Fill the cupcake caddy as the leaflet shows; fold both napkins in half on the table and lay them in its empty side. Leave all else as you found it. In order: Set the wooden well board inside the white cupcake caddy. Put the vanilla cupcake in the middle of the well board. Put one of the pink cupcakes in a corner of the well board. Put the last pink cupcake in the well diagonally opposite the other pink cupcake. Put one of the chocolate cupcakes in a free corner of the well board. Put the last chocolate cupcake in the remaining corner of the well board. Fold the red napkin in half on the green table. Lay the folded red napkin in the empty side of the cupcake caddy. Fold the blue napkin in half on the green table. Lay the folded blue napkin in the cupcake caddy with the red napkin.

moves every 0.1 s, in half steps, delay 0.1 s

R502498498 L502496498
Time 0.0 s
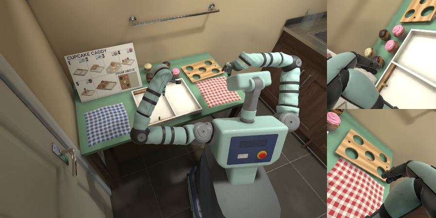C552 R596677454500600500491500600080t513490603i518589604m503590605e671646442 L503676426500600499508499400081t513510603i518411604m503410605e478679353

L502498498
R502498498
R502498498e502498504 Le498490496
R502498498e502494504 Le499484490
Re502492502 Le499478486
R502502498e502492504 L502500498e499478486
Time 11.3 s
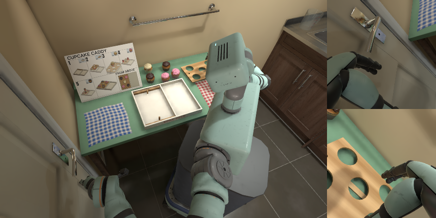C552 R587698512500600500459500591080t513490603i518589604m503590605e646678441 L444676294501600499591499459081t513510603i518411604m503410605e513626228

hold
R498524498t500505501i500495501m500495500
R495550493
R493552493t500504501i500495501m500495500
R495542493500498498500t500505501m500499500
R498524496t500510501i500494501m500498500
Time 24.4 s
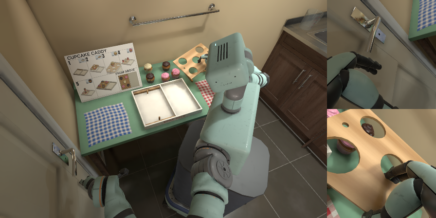C552 R568698498501600500432501573046t512508605i518570605m503565605e643677445 L444676294501600499591499459081t513510603i518411604m503410605e513626228

R432496439498462502500
R432496439500464502500
R432496439500464502500e469502533
R434496441498464502500e466504535
R432498441498464502500e460500540
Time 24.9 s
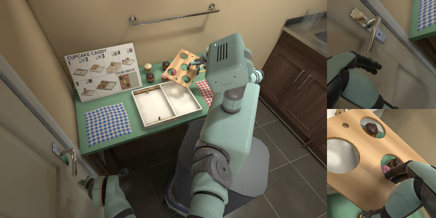C552 R549698481501600499411501546046t512508605i518570605m503565605e636676454 L444676294501600499591499459081t513510603i518411604m503410605e513626228

R432498439498464502500e456498542
R432496439498462502500e449496543
R432494439498462502500e443496545
R432496439498464502500t505532493i499480497m500495499e435498544
R432496439498464502500e430500541
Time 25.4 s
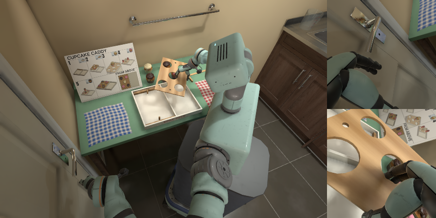C552 R531698465502600498401503513046t512508605i518569605m503565605e621675467 L444676294501600499591499459081t513510603i518411604m503410605e513626228

R432494441498464504500e424502537
R432494441498464504500e419506530
R432496439498464502500e411512523
R434498439498464502500e408518515
R439512444498466504500
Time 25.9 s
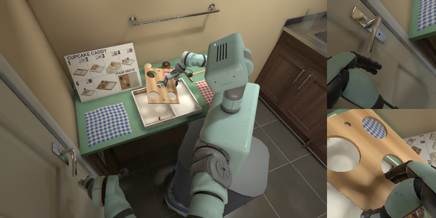C552 R512698449503600498402503480046t514508605i518569605m503564604e598676475 L444676294500600499591499459081t513510603i518411604m503410605e513626228

R446530452498472504500
R465546468500482502500
R485556484500492502500
R497554494e507546471
R502544498
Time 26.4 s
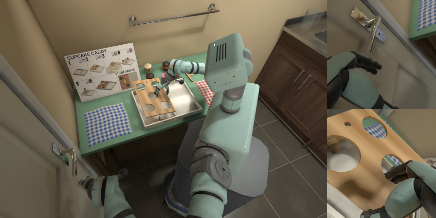C552 R502710440503600498407502463046t514508605i518569605m503564604e590687470 L444676294501600499591499459081t513510603i518411604m503410605e513626227

R502524500500498502500
Rt502532492
hold
hold
hold
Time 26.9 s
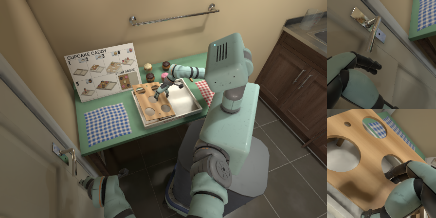C552 R502715440503600498408502462046t514508605i518569605m503564604e590689468 L444676294501600499591499459081t513510603i518411604m503410605e513626227

hold
R504496500
hold
hold
hold
R502496500500502496500
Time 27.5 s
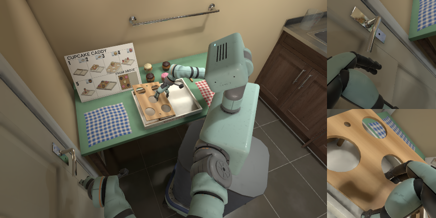C552 R502715440503600498408502462046t514508604i518569605m503564604e591689468 L444676294501600499591499459081t513510603i518411604m503410605e513626227

R502498500501502492500
R502498500501502490500
R500496500501502490500
R500496500501502490500
R502496500501500490500
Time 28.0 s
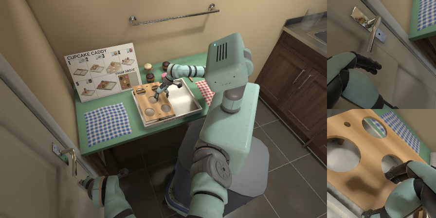C552 R502715441512599499407511464046t514508604i518569605m503564604e586686471 L444676294501600499591499459081t513510603i518411604m503410605e513626227

R502498500499500490500
R500498502499502490500
R500498500501502490500t501532493
R502496500501502490500
R502496500501502490500
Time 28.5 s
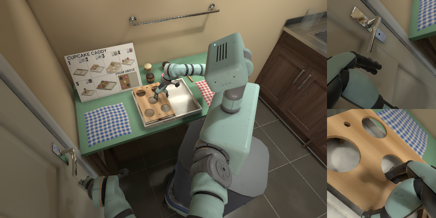C552 R503715441523597499409521465046t512508604i518569605m503564604e582682473 L444676294501600499591499459081t513510603i518411604m503410605e513626227

R502498500501500492500
R502498500500500496500
hold
hold
R500498498500502500500
R500502498498504498500t504532493m500495499
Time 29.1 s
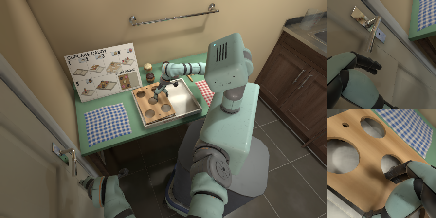C552 R503716441527596500409525466046t512508604i518569605m503564604e579681473 L444676294501600499591499459081t513510603i518411604m503410605e513626227

R502504498498504498500
R502506500498502498500
R502508500
R502510500
R502510500
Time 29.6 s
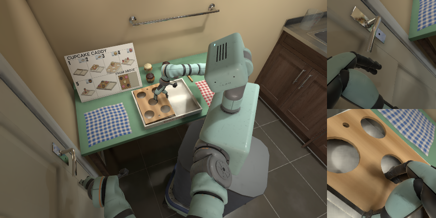C552 R503718441529596498409527467046t512508604i518569605m503564604e579682473 L444676294501600499591499459081t513510603i518411604m503410605e513626227

R502510498
hold
R502500500
hold
Rt505532493
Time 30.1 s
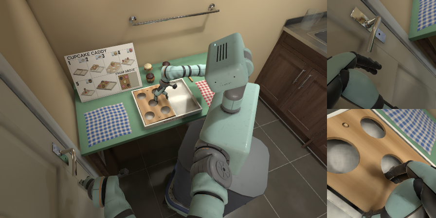C552 R503720441529596498409527468046t512508604i518569605m503564604e579683472 L444676294501600500591499459081t513510603i518411604m503410605e513626227

Rt504525496i499485499m500496499
Rt501508500i500495500m500499500
Rt500499500i500501500m500501500
R504500500t500499500
R504500500t500499500i500501500m500502500
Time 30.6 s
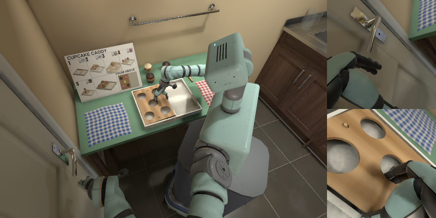C552 R503720441530596498410527467050t512505604i518571605m503565604e579683472 L444677294501600499591499459081t513510603i518411604m503410605e513626227

Rt500499500i500501500m500503500
R504500500500502500500t500496499i500505500m500507500
R502498500t500491499i500511500m500512500
Rt501487499i500515499m500515500
Rm500512500
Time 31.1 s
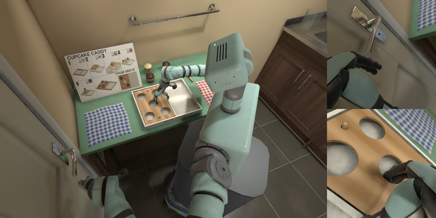C552 R503721441530595498409528468072t512496604i518583605m503578605e579683472 L444676294501600499591499459081t513510603i518411604m503410605e513626227

Rt500497500i500502500
Rt500502501i500496501m500502500
hold
hold
R494474497e488494503
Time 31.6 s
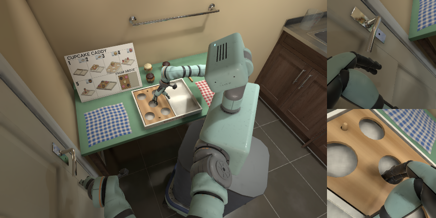C552 R503721441530596498409527468077t513494604i518584605m503584605e579683472 L444676294501600499591499459081t513510603i518411604m503410605e513626227

R488446497e475478512
R490420499e474456521
R495406508500504502500e479442528
R490418535502516504500e492446523
R484446561504526504500e502462516
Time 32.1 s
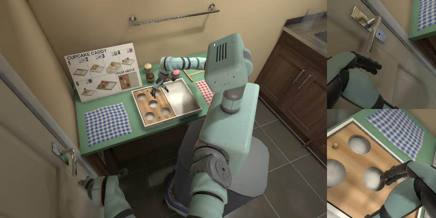C552 R500701444528596498407526474077t513495604i518584605m503584605e575672478 L444677293501600499591499459081t513510603i518411604m503410605e513627227

R480472576505532507500e507480509
R478490580505534507500e508494503
R476496582507536507500e504498500
R478498582507536507500
R478500582507536509500
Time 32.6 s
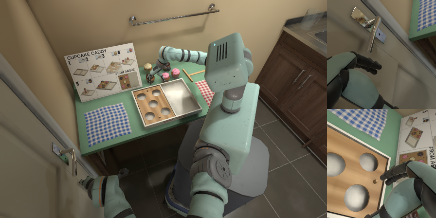C552 R493698465521598494402521506077t513495604i518584605m503584605e576669479 L444676294501600499591499459081t513510603i518411604m503410605e513626227

R478498582507536509500
R478498580507534507500
R476500580509536507500
R476500582509536509500
R476498582507536509500
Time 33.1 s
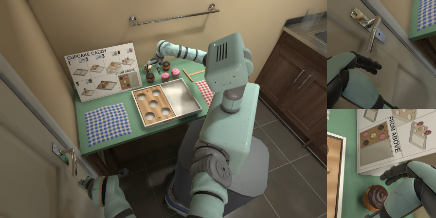C552 R485698488512599494409514539077t513495604i518584605m503584605e573668479 L444676294501600499591499459081t513510603i518411604m503410605e513626227

R476498580507536507500
R478500580509536507500
R478500580509536509500
R476498578509534509500
R476498578509534507500
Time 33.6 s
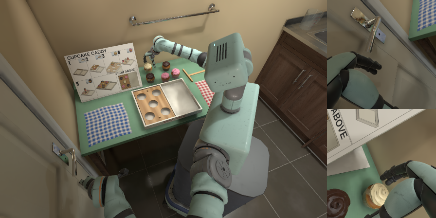C552 R478698510504600496426505567077t513495604i518584605m503584605e564667477 L444676294500600499591499459081t513510603i518411604m503410605e513626227

R479504574507534507500
R485518551508524505500
R493530527506512503500
R497522510504506502500
hold
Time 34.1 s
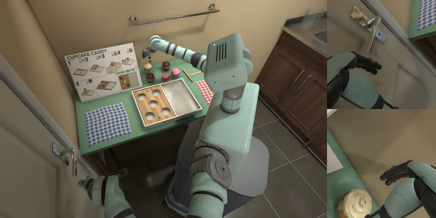C552 R474703522500600499440500580077t513495604i518584605m503584605e556667475 L444676294501600499591499459081t513510603i518411604m503410605e513626227

R502500498
hold
hold
hold
R502524498
R504552498t500503500i500497500m500496500
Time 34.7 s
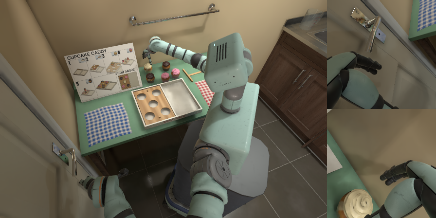C552 R474704522500600500440500580077t513495604i518584605m503584605e557668474 L444676294501600499591499459081t513510603i518411604m503410605e513626227

R504562500t500508500i500491500m500491500
R502562500i500494501m500496501
R502548498t500505501m500498501
R502530498t500501500i500498500m500497500
R502514498t500499500m500495500
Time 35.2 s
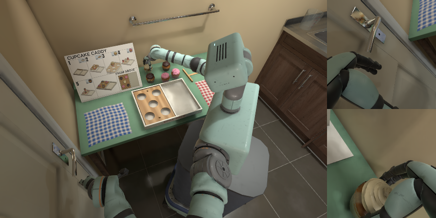C552 R474719522500600500440500580063t513502605i518577606m503579605e556673472 L444676294501600499591499459081t513510603i518411604m503410605e513626227

Rt500497500m500495500
Rt499500500i500501500m501500500
Rt500506500i500499500m501500500
Rt500511500i500496500m500498499
R502492500t501510500i499494500m500497500
R502468500t500510500i499493500m500495500
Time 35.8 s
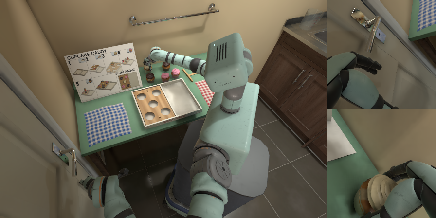C552 R474721522500600500440500580058t513504605i518575605m504575605e556674472 L444676294501600499591499459081t513510603i518411604m503410605e513626227

R502440498i500493500m500494500
R502414498i500493500
R503400492500498500500t500510499
R508410465500494500500
R512430437498490500500
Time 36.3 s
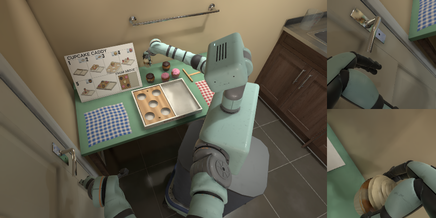C552 R474701521500600501439499580055t513505605i518573605m504573605e559668475 L444676294501600499591499459081t513510603i518411604m503410605e513626227

R515460413498484500500
R516486397498482500500
R519498393498482498500t500506500
R519498391498482498500t500505500i500497500
R519498391498480500500t500503500i500498500m500499499
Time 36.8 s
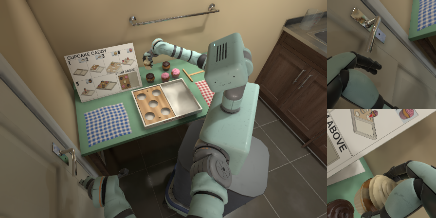C552 R478695495500600501428499570053t512507604i518572605m504572605e568671477 L444676294501600499591499459081t513510603i518411604m503410605e513626227

R519500391498480500500t500502501i500499500m500499500
R517500391498482498500t500501500
R517498391496482498500t500504500i500497500m500497500
R519498391496480500500t500508500i500495500m500495500
R519498391498480500500t500511500i500494500
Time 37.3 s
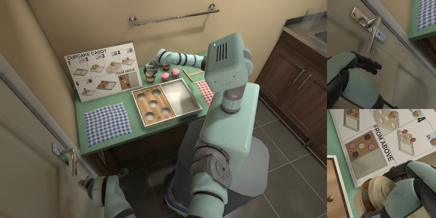C552 R483695466500600501417499556053t512506605i518572605m504572605e570674476 L444676294501600499591499459081t513510603i518411604m503410605e513626227

R517498391498482498500t500509500
R517502393498482498500t500507500i500496500
R516524405498484500500t500505500i500497500m500497499
R514544421498486500500t500504500i500499500m500498499
R511552455t500503500
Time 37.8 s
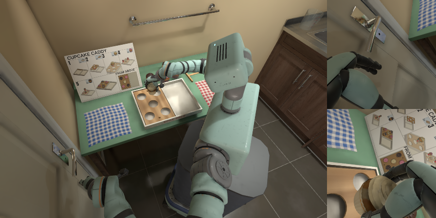C552 R487699438500600501409499542051t512507605i518571606m504571605e565680472 L444676293501600499591499459081t513510603i518411604m503410605e513626227

R506548484498496500500t500502500m500499500
R502528498t500503500
Rt500504500m500498500
Rt500505500i500498500
R502496498
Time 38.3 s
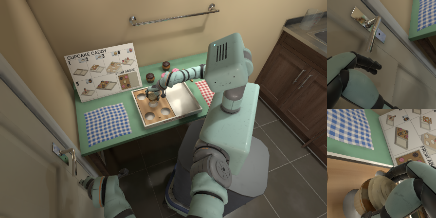C552 R488707435500600500408500539052t512506605i518571606m504571605e566684470 L444676294501600499591499459081t513510603i518411604m503410605e513626227

R502500498
R502516500
R502532500t500504500
R502534500
R502528502t500503500i500499500
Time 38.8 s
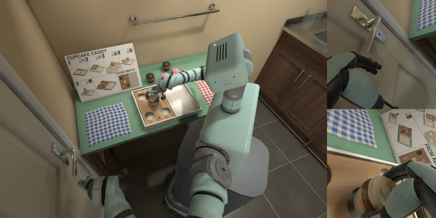C552 R488713434500600500408500539052t512506605i518571606m504571605e568686468 L444676294501600499591499459081t513510603i518411604m503410605e513626227

R502526500t500501500m500499500
R502522500t500499500i500501500m500501500
R502510500t500499500i500502500m500502500
Rt500498500i500502500m500502500
Rt500497500i500503500m500503500
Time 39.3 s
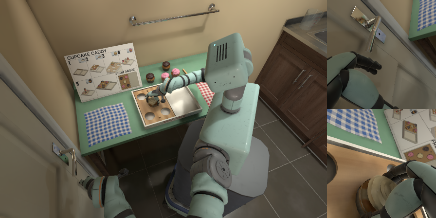C552 R488718434500600500408500539056t512505605i518573606m503573605e570688467 L444676294501600499591499459081t513510603i518411604m503410605e513626227

Rt500494500i500506500m500507500
Rt500494500i500506500
Rt501497500
R502492500m500502500
R502466500
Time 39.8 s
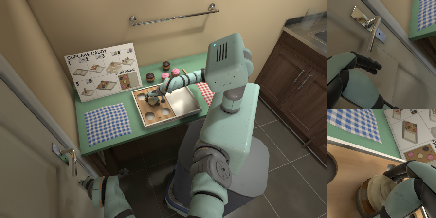C552 R488718434500600500408500539068t513499605i518579606m503580605e570688467 L444676294501600499591499459081t513510603i518411604m503410605e513626227

R504436502t500497500i500504500m500504500
R507416515500498500500t500496500
R511412531500496500500
R522438560500494500500e535458532
R529468589500490500500e570470527
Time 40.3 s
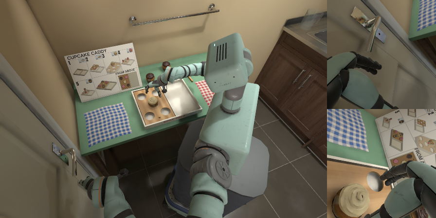C552 R489700439499600500407499537076t513495605i518583606m503583605e568680472 L444677293501600500591499459081t513510603i518411604m503410605e513626227

R534488602500488500500e584474522
R536496604500488500500e583476514
R536498602500488500500e574478507
R534498602500488500500e564480502
R534498602502488500500e552484499
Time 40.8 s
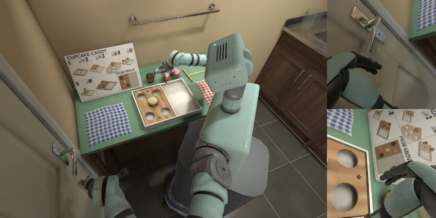C552 R499698470500600499403500525076t513495605i518583606m503583605e592672478 L444676294501600500591499459081t513510603i518411604m503410605e513627227

R534498602502488500500e540488498
R534500600502488500500e530494497
R533502594502488500500e518498498
R524518565
R513530533502496498500
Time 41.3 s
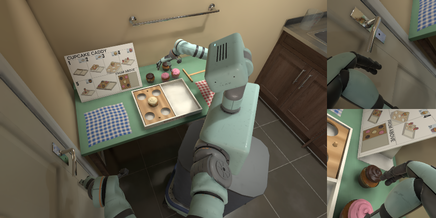C552 R507700495499600499401499515076t513495605i518583606m503583605e600671477 L444676294501600499591499459081t513510603i518411604m503410605e513627227

R505520513
hold
R502498498
hold
R502502498
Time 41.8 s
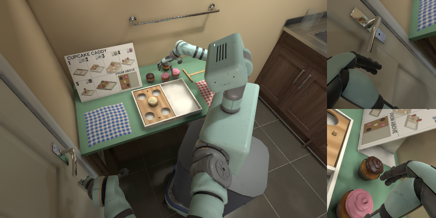C552 R507703496500600500401500514076t513495605i518583606m503583605e600672476 L444676294501600499591499459081t513510603i518411604m503410605e513627227

R498524500
R494548501t500502500i500498500m500497500
R496560500t500508500i500492500m500492500
R500562500t500511500i500489500m500489500
R502548500t500502500i500501500m500499500
